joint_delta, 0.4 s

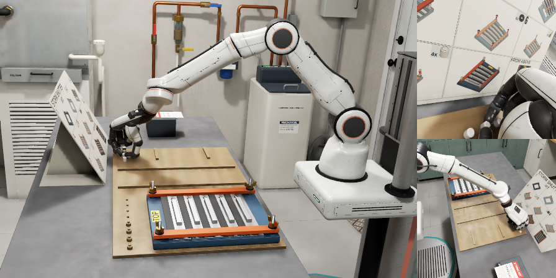R joints 12 38 86 -50 35 56, 769 -206 5, 0 0 -100, 71 -71 0, 0, tips 24 51 154, 26 80 155, 10 61 93, -14 57 83, -30 58 75. Torso joints 475. Base. Camera 796 1361 645, -19 -92 -34, -98 18 5

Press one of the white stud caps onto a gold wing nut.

R478467517500530497500t501504499i501496500m500503496r500503496l500501498 B500500500
